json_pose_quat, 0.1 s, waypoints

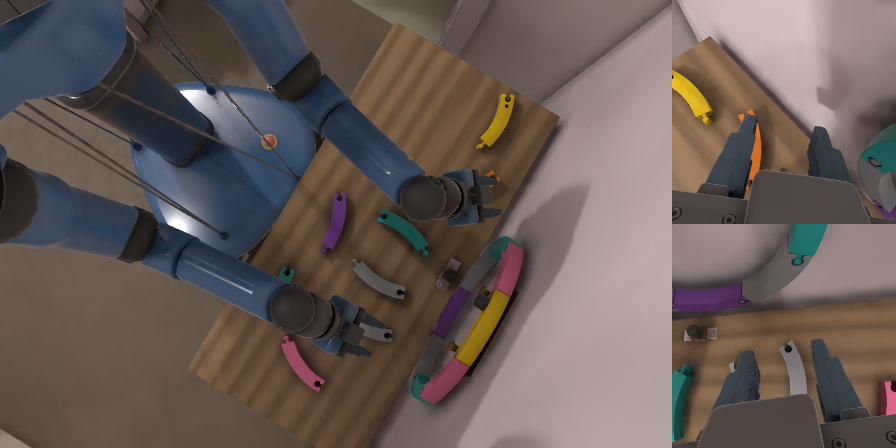R 599 -90 197, 65 13 -74, 20 -98 0, 47. L 620 257 213, 48 46 -75, 70 -71 0, 47. Base. Camera 462 -8 1462, -3 4 -100, 79 61 0
{"right": {"position": [0.599, -0.090, 0.197], "rotation": [0.035, -0.929, -0.095, -0.356], "gripper": 0.047}, "left": {"position": [0.620, 0.257, 0.213], "rotation": [0.133, -0.865, -0.354, -0.331], "gripper": 0.047}, "base": [0.000, 0.000, 0.000]}

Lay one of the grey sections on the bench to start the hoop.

{"right": {"position": [0.600, -0.093, 0.196], "rotation": [0.036, -0.929, -0.094, -0.355]}, "left": {"position": [0.620, 0.254, 0.214], "rotation": [0.136, -0.862, -0.356, -0.333]}}
